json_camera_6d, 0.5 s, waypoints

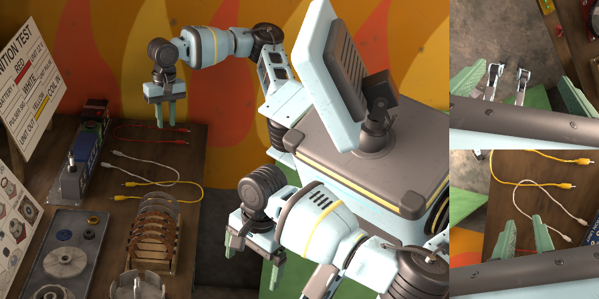R -169 -79 1689, 0 89 45, -90 19 -38, 26. L 56 240 1196, -7 82 56, -72 -43 54, 110. Base. Camera 1902, 7 -82 -56
{"right": {"position": [-0.169, -0.079, 1.689], "rotation": [0.428, 0.408, -0.807, -0.904, 0.190, -0.383], "gripper": 0.026}, "left": {"position": [0.056, 0.240, 1.196], "rotation": [-0.692, 0.368, -0.621, -0.718, -0.433, 0.545], "gripper": 0.110}, "base": [0.000, 0.000, 0.000]}

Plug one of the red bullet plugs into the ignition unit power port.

{"right": {"position": [-0.150, -0.107, 1.804], "rotation": [0.880, 0.119, -0.459, -0.455, 0.482, -0.748], "gripper": 0.026}, "left": {"position": [0.056, 0.240, 1.196], "rotation": [-0.692, 0.368, -0.621, -0.718, -0.432, 0.545], "gripper": 0.110}, "base": [0.000, 0.000, 0.000]}
